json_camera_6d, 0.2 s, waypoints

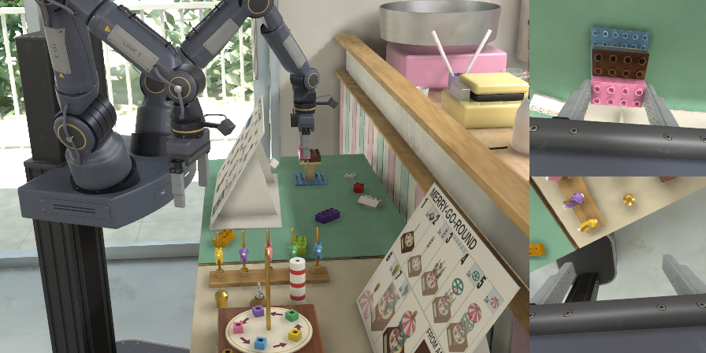R -149 29 1400, 2 94 34, -31 33 -89, 110. L 124 -83 2100, 2 94 34, 4 34 -94, 62. Base. Camera 747, -2 -94 -34
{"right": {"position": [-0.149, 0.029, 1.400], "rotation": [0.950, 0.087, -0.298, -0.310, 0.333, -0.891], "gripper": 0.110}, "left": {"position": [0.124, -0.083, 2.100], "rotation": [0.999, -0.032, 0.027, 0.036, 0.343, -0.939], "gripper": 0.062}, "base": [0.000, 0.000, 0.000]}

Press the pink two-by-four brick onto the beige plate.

{"right": {"position": [-0.150, 0.029, 1.399], "rotation": [0.950, 0.087, -0.299, -0.310, 0.333, -0.890], "gripper": 0.110}, "left": {"position": [0.125, -0.077, 2.102], "rotation": [0.999, -0.033, 0.017, 0.027, 0.343, -0.939], "gripper": 0.053}, "base": [0.000, 0.000, 0.000]}
